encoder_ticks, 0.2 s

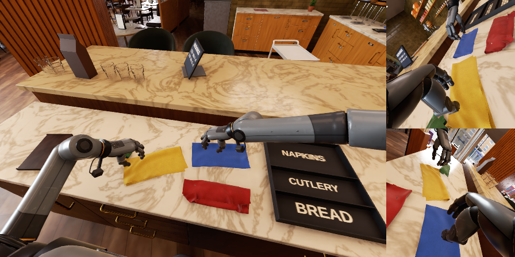R joints 89 46 -106 100 105 -18 -19, 554 17 90, 3 6 -100, 23 97 6, 40, tips 16 19 124, 26 75 125, 6 75 125, -15 75 121. L joints -19 36 19 111 -110 68 130, 430 330 89, 11 -2 -99, -79 61 -10, 40, tips 17 -19 123, 26 -75 125, 6 -75 125, -15 -75 121. Torso joints 807. Base. Head 12 46. Camera 128 18 643, 68 14 -72, 20 -98 0
3056,2577,846,3190,3243,1846,1834,40,16,19,124,26,75,125,6,75,125,-15,75,121,1828,2454,2267,3312,793,2820,3532,40,17,-19,123,26,-75,125,6,-75,125,-15,-75,121,807,0,0,2048,2179,2569

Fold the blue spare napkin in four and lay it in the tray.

2969,2568,963,3116,3323,1714,1645,40,17,18,124,26,75,125,6,76,125,-15,76,121,1880,2474,2221,3269,806,2849,3492,40,17,-19,123,26,-75,125,6,-75,125,-15,-75,121,808,0,0,2048,2179,2569
